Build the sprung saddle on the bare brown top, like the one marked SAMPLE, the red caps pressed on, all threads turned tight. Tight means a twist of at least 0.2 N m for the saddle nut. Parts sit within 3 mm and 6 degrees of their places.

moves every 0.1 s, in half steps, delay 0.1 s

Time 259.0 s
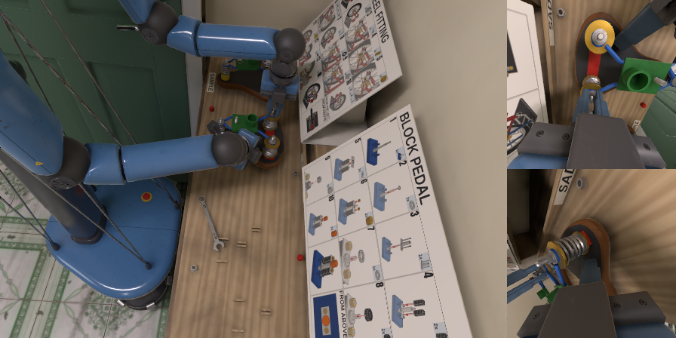C559 R525703389534576555460565435000e428647336 L536689412500600500403500522013e460638431

hold
hold
L500500500500502500510
L500500500500502500506
hold
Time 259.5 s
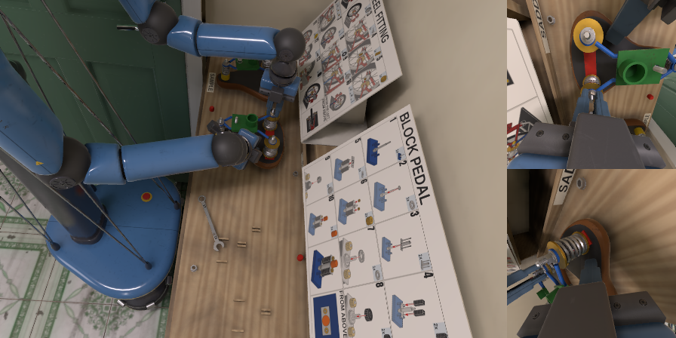C559 R525703389534576555460565435000e428647336 L537689412500600500404500527013e460638431

hold
hold
hold
R492476488 L500468498496498500500
R483450473498498500500 L496442500488492498500
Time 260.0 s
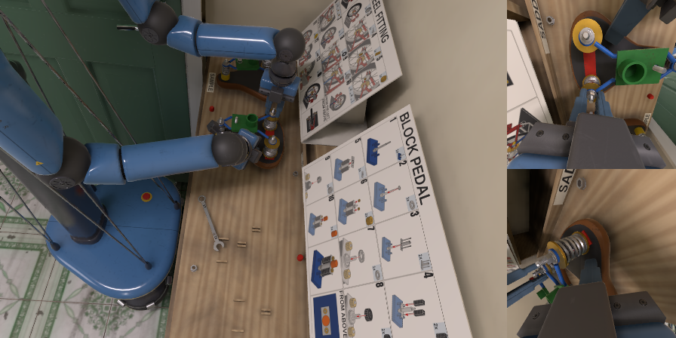C559 R524703388534576555460565435000e427647335 L536688412499600499404500527019e460638431

R472444441486488492500 L474460509468478497500
R457462407472476487522 L450496516450464496481
R450484388459464483500 L446514516442454494500
R448502382451452482500 L456522513440452494500
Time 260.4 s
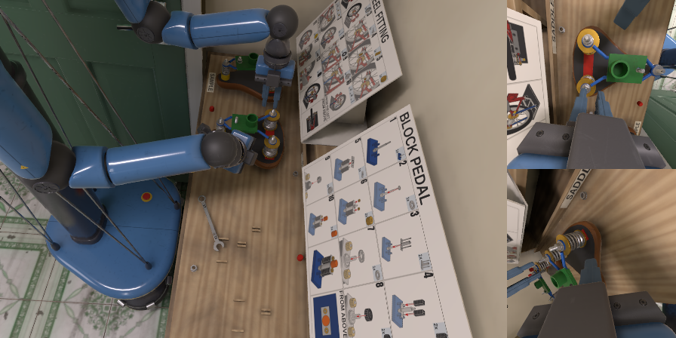C559 R518693373533581548473557422000e418648333 L530682413506596473400508506019e446644439

R452510383448446486500 L470530509442450496500
R456512385448444492500 L482538505446448498500
R456512383450440500500 L492548498454454497500
R452510381452438506500 L498554490464462497500
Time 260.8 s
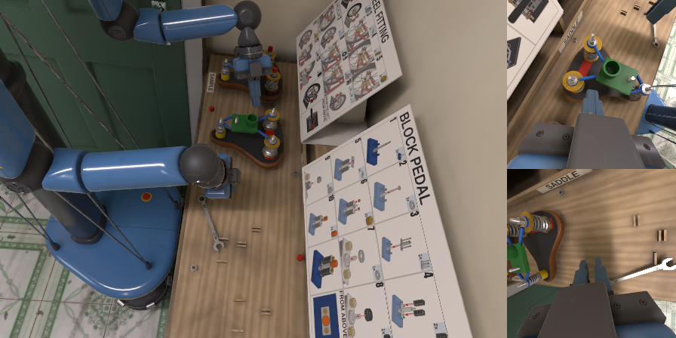C559 R507694348527593527514524404022e412648333 L524689415525577441406505466000e428647441

R446510378456438513500 L503552484480478499500
R444510376463438519500 L507546480
R446508378471446521500 L509530484
R452510389481458519500 L506516492500500500500
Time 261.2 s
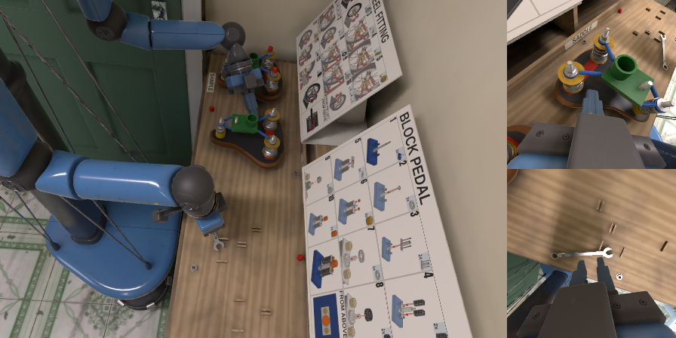C559 R496696321510599507555500417022e413648334 L525700412534568436412500453000e427647441

R465524421488474514500 L502512496
R478534453492486508500 L500512498
R489528478 L498508500
R498516494498498502500
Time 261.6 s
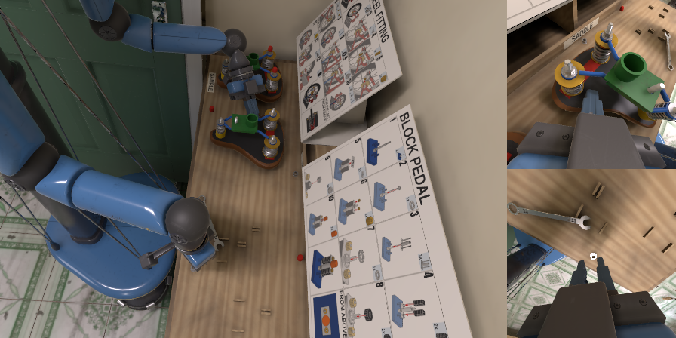C559 R489701306500600500569500427022e414648334 L526702411535568435412500453000e427647441

hold
hold
hold
hold
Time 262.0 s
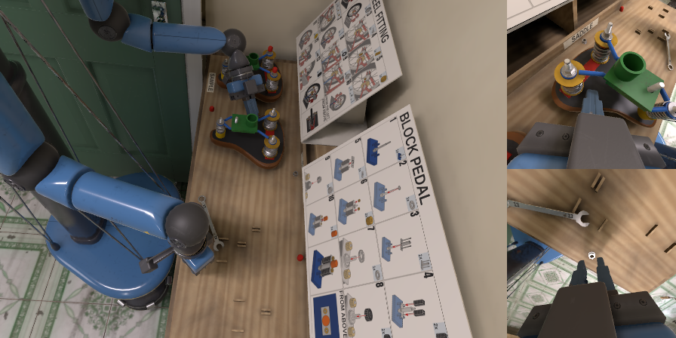C559 R489703306500600500569500428022e415648334 L526702411535568435412501453000e427647441

hold
R500524500500498500500
R502548500500496500500
R502548500
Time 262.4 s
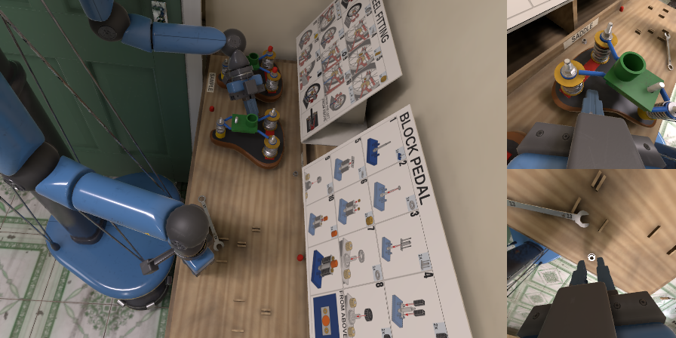C559 R489708306500600500570500429022e415648334 L526702411535568435412501453000e427647441

R502536500
R500520500
hold
hold
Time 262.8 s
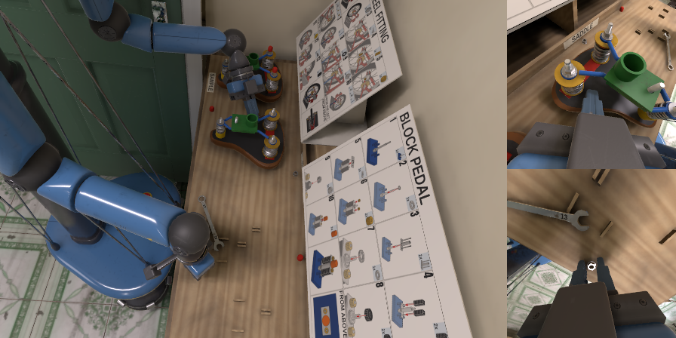C559 R489713306500600500570500429022e415648334 L526702411535568435412501453000e427647441

R500498500500500500485
hold
hold
hold
hold
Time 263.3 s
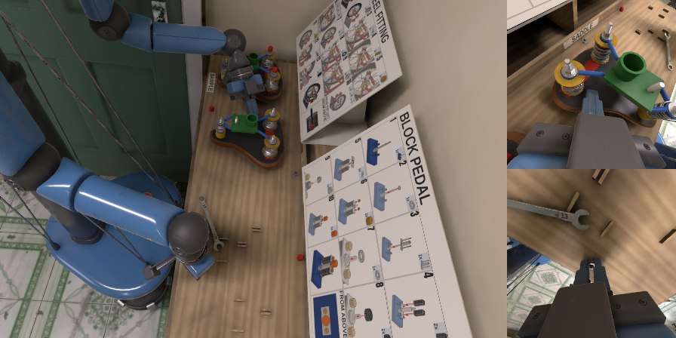C559 R489713306500600500570500429012e415648334 L526702411535568435412501453000e427647441

hold
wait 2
R504470510500494500500
R507440526500484500500
R512438568500464500500
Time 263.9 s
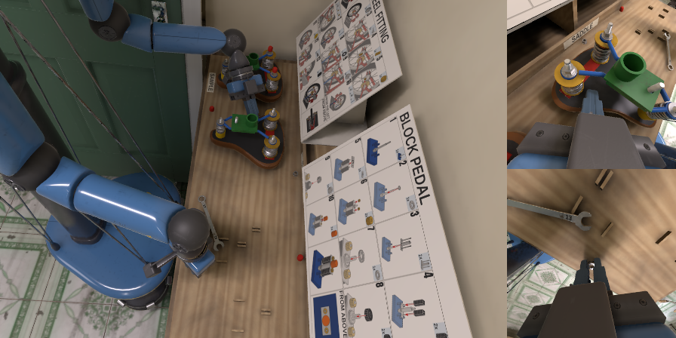C559 R490706308500600500574500433012e414648334 L526702411535568435412501453000e427647441

R520448607500444500500
R522454621500430500500
R522458617502422500500
R522462607502420502500
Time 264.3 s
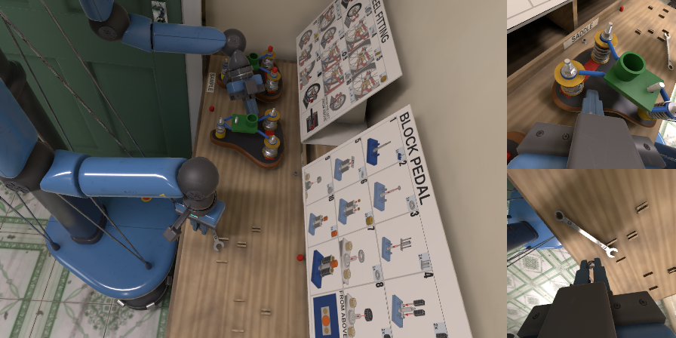C559 R494696332501600499597499476012e414648333 L526702411535568435412501453000e427647441

R521464599502420502500
R519466597502418500500
R519466595502418500500
R519466595500418500500
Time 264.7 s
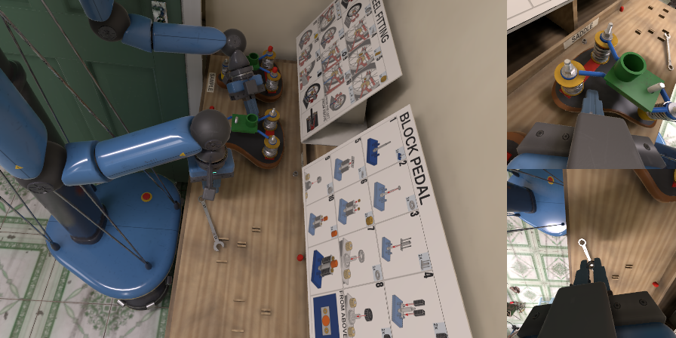C559 R498688353501600500593499536012e422648334 L526702411535568435412501453000e427647441

R519468599500418500500
R521470605502420498500
R522474611502422498500
R522482617500428500500
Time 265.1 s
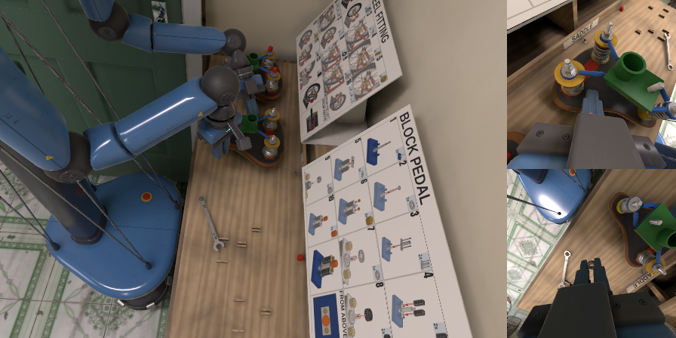C559 R502681376502600500556499583012e433646341 L526702411535568435412501453000e427647441

R522490615500436502500
R519498597500454502500
R514504574500472502500
R509504544
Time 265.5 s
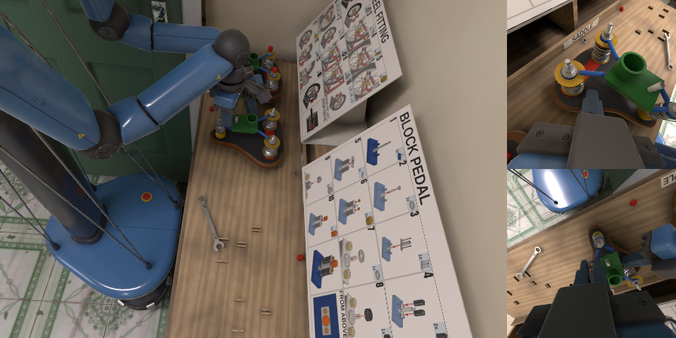C559 R505681398500600499522501598012e443642352 L526702411535568435412501453000e427647441

R505502518502496500500
R502500504
hold
hold
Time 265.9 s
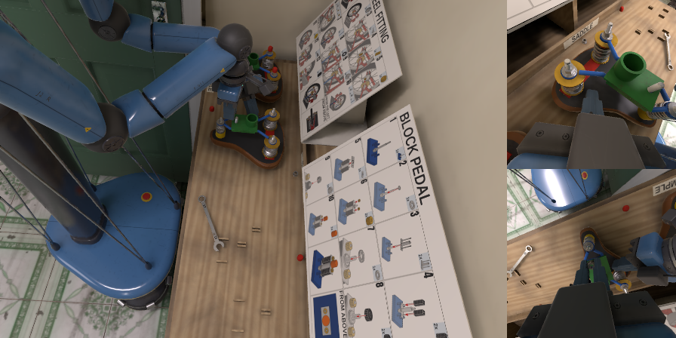C559 R506681400500600500520500598012e444641353 L526702411535568435412501453000e427647441

hold
hold
hold
hold
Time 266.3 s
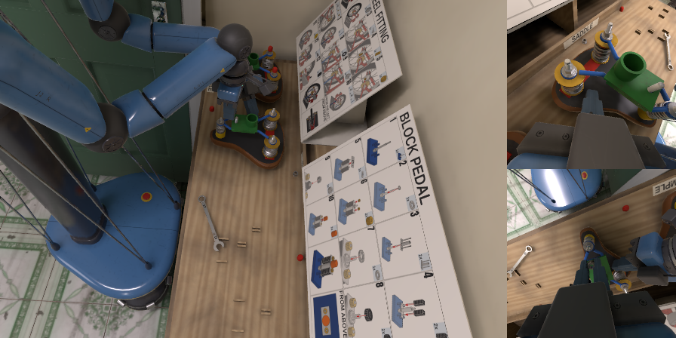C559 R506681400500600500520500598012e444641353 L526702411535568435412501453000e427647441

R502502500
hold
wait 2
R518500503500498500500
R532502505500496500500
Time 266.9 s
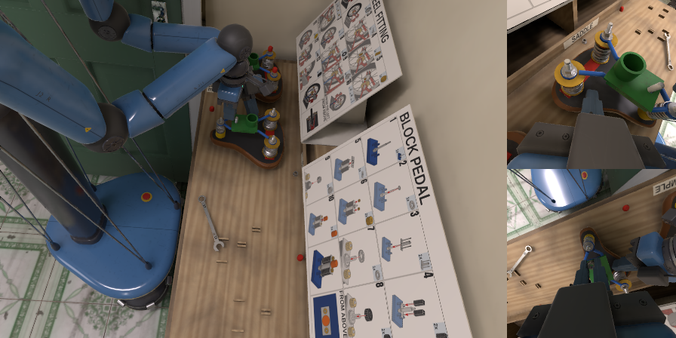C559 R506681400500600500520500598012e445641353 L526702411535568435412501453000e427647441

R526504503
R512506502
R504508500
R502510500
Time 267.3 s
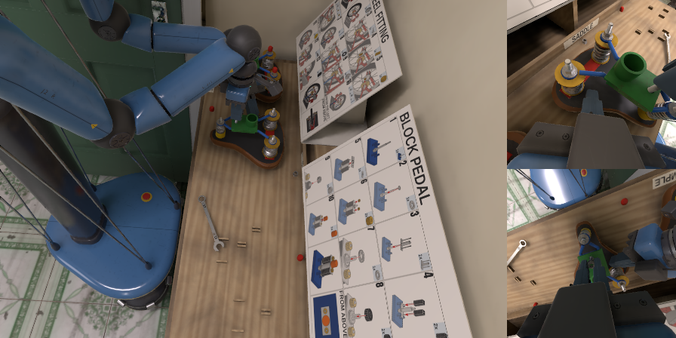C559 R511682401500600500519500598012e447640355 L526702411535568435412501453000e427647441

R500510500
R500510500
hold
hold
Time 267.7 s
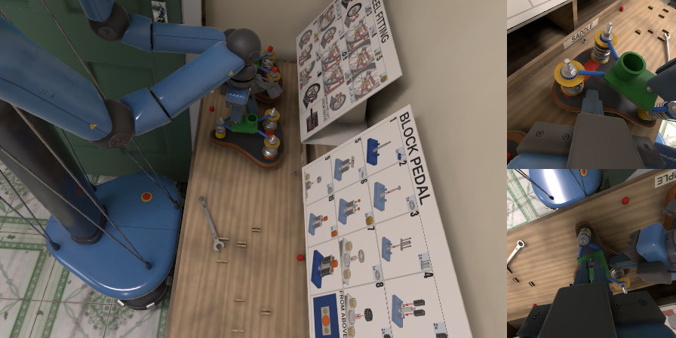C559 R511684401500600500519500598012e447640354 L526702411535568435412501453000e427647441

hold
R500510500
R500516500500508500500
R500512500500548500500
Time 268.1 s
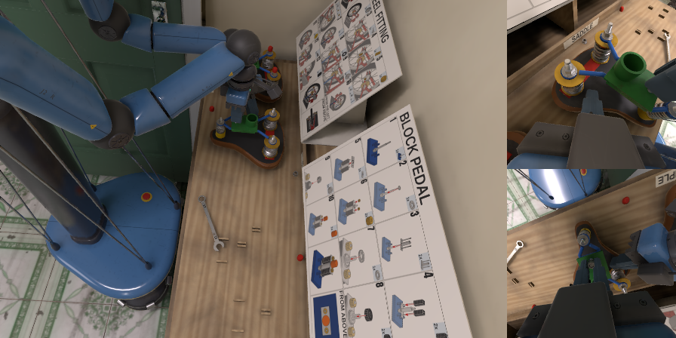C559 R511686401500600500520500598012e447640354 L526702411535568435412501453000e427647441

R500504500500590500500
R500504500500610500500
R500504500500616500500
R500504500500618500500
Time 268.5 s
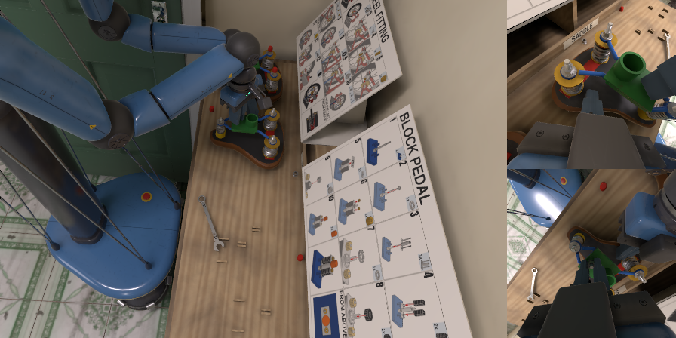C559 R511686400501600500576500565012e447640354 L526702411535568435412501453000e427647441

R500504500500616500500
R500504502502616500500
R500504502502616500500
R500504502500616500500
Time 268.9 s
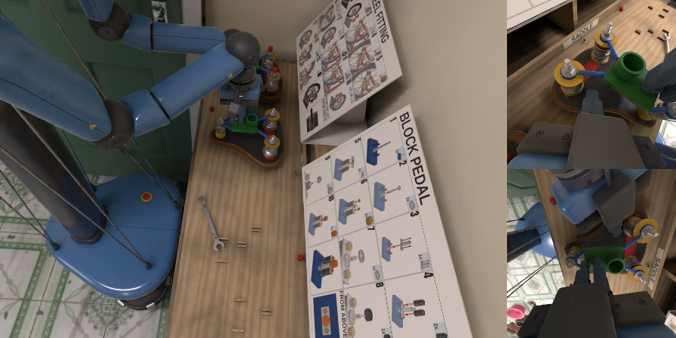C559 R510686400500600500599500484012e447640354 L526702411535568435412501453000e427647441

R500504502500618500500
R500504502502618500500
R500504502502616500500
R502504502500616500500
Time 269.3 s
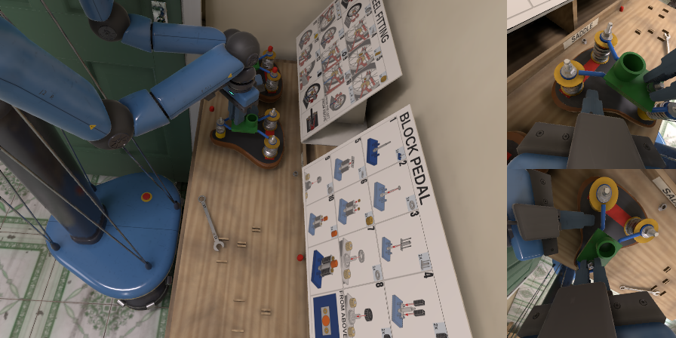C559 R510686401500600500551500414012e447640354 L526702411535568435412501453000e427647441

R502504502500616500500
R502506502502616500500
R502506502502618500500
R502504502500618500500
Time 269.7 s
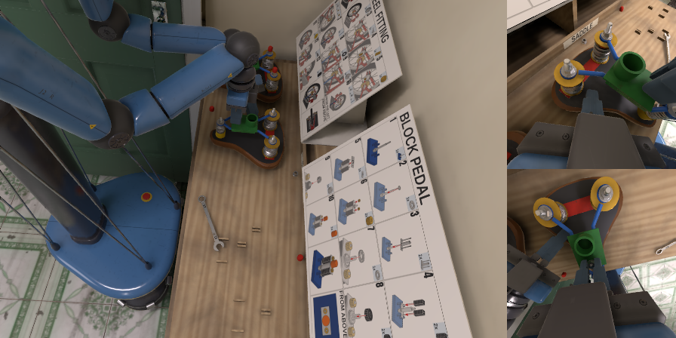C559 R510686401500600500468500405012e447640354 L526702411535568435412501453000e427647441

R502504502500616500500
R502506502500616500500
R502506502502616498500
R502506500502616498500
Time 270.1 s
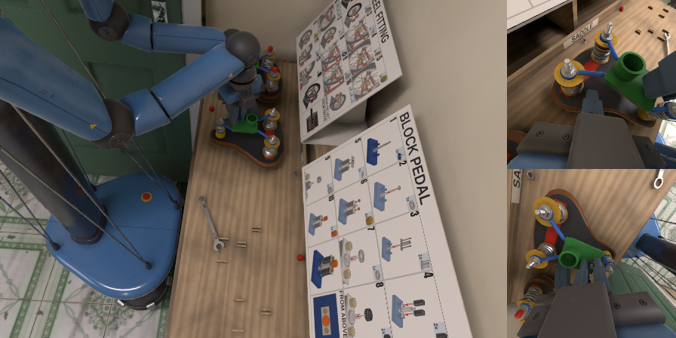C559 R510686401500600500407500464012e447640354 L526702411535568435412501453000e427647441

R502504500500616500500
R502504500500618500500
R502506500500610500510
R502504500500568500506
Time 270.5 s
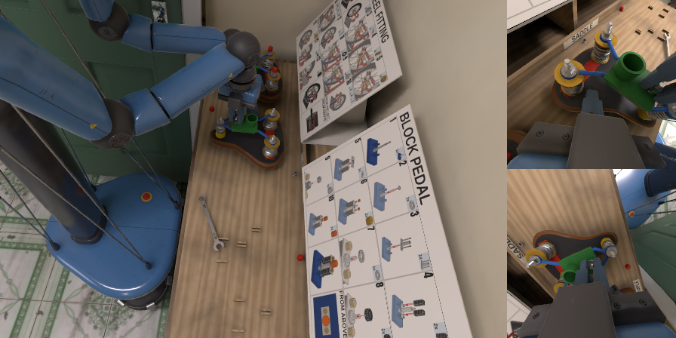C559 R511686401500600500412501548012e447640355 L526702411535568435412501453000e427647441

R502504500500524500500
hold
hold
hold
